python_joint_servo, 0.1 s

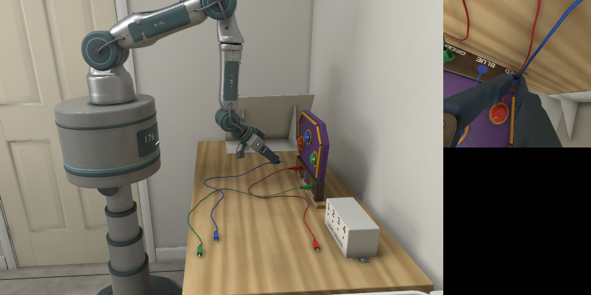R joints -13 65 119 -20 -50 -2, 571 189 97, 60 40 -69, -55 83 0, 10. Torso joints 367. Base. Camera 746 -1020 562, -28 90 -32, 96 29 -3
arm.servo_j([-0.224, 1.140, 2.071, -0.341, -0.875, -0.028])
arm.gripper.move(0.010)
torso.move(0.367)
base.move(0.000, 0.000, 0.000)

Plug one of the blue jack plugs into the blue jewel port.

arm.servo_j([-0.198, 1.140, 1.998, -0.252, -0.814, -0.005])
arm.gripper.move(0.000)
